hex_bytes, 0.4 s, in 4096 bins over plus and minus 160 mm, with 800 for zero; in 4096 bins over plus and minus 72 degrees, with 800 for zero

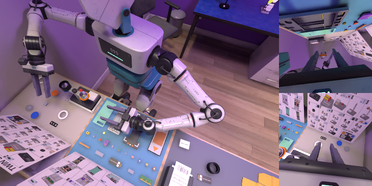R -501 649 357, -11 81 -57, -98 0 19, 40. L -173 718 282, -89 25 38, -39 0 -92, 61. Base. Camera 826, 1 87 49, 100 -2 0

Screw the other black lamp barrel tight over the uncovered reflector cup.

78A8C599198D95E663B018678AF4897AB9017E478E800800800
